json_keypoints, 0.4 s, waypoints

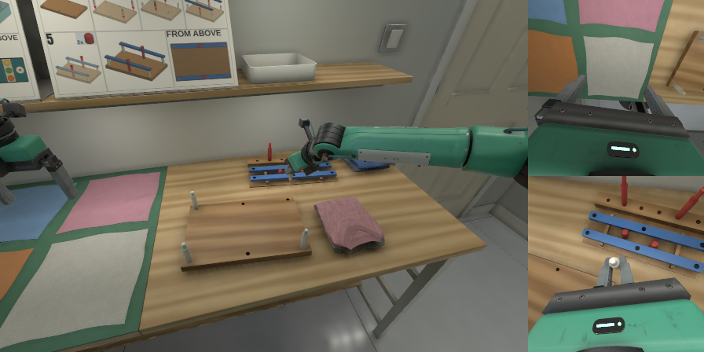R 715 -167 100, 56 28 -78, 46 -89 1, 15. L 528 403 221, 0 0 -100, 1 -100 0, 110. Base. Head -7 38. Camera 141 -10 531, 78 -9 -61, -12 -99 0
{"right": {"points": [647.8, -199.9, 193.5, 706.9, -151.2, 99.5, 722.6, -182.0, 99.8]}, "left": {"points": [528.3, 403.3, 340.6, 528.9, 337.8, 220.9, 528.1, 467.8, 220.4]}, "base": [0.0, 0.0, 0.000], "head": [-0.118, 0.658]}

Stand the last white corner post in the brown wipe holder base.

{"right": {"points": [597.9, -186.8, 176.4, 657.7, -141.4, 82.2, 668.0, -159.2, 82.4]}, "left": {"points": [528.9, 403.0, 340.9, 528.9, 338.0, 220.8, 528.7, 468.0, 220.9]}}
